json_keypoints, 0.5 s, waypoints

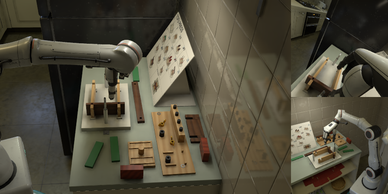R 562 25 177, -6 16 -99, 30 94 14, 55, tips 21 18 180, 31 121 182, 7 68 153, -14 57 93, -31 55 85. Base. Camera 239 -964 950, 34 70 -62, 91 -41 3
{"arm": {"points": [568.5, 5.4, 294.8, 550.3, -10.9, 171.4, 572.8, 60.4, 181.7], "thumb": [20.9, 17.8, 179.8], "index": [30.5, 121.2, 182.3], "middle": [7.1, 68.0, 152.8], "ring": [-13.8, 57.2, 93.4], "little": [-30.5, 55.3, 84.6]}, "base": [0.0, 0.0, 0.000]}

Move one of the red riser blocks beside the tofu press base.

{"arm": {"points": [568.5, 5.5, 294.7, 543.8, -31.5, 168.4, 579.3, 80.9, 184.6], "thumb": [21.4, -16.2, 175.1], "index": [21.5, 148.4, 176.4], "middle": [8.9, 61.5, 105.2], "ring": [-13.9, 57.4, 92.7], "little": [-29.8, 55.4, 83.8]}, "base": [-0.1, 0.1, 0.000]}
